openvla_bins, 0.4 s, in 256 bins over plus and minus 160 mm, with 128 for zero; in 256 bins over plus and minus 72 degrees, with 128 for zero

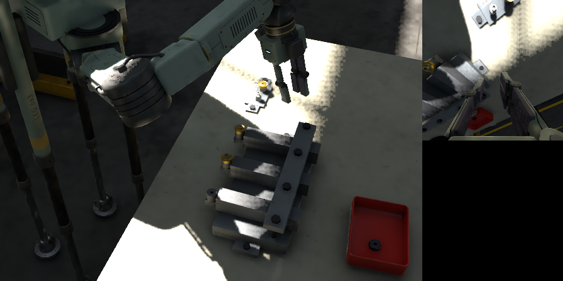R 183 -112 1216, 25 79 57, 80 -50 34, 31. Base. Camera 895, 0 -72 -70

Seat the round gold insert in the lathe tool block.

99 81 182 125 124 122 66 128 128 128
